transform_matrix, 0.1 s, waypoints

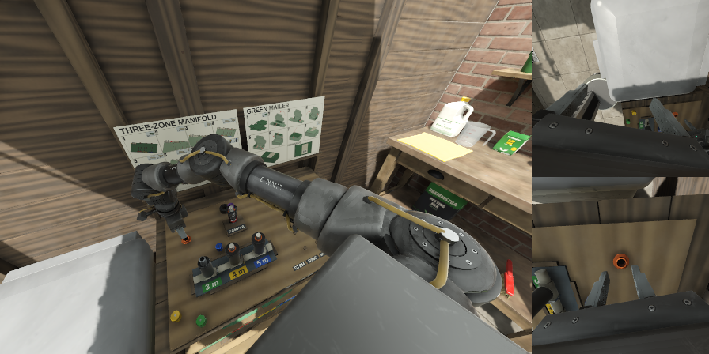R 633 -67 90, 0 0 -100, 100 -10 0, 40. L 440 356 345, 0 0 -100, 80 -60 0, 110. Base. Camera 114 -53 694, 58 -51 -64, -66 -75 0
right matrix: 0.096 0.995 -0.001 0.633 0.995 -0.096 0.000 -0.067 0.000 -0.001 -1.000 0.090; gripper: 0.040
left matrix: 0.601 0.799 0.003 0.440 0.799 -0.601 -0.005 0.356 -0.002 0.005 -1.000 0.345; gripper: 0.110
base: 0.000 0.000 0.000

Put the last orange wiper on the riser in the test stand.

right matrix: 0.094 0.996 0.002 0.633 0.996 -0.094 0.001 -0.069 0.001 0.002 -1.000 0.089
left matrix: 0.601 0.799 0.002 0.441 0.799 -0.601 -0.003 0.354 -0.001 0.004 -1.000 0.346
base: 0.000 0.000 0.001
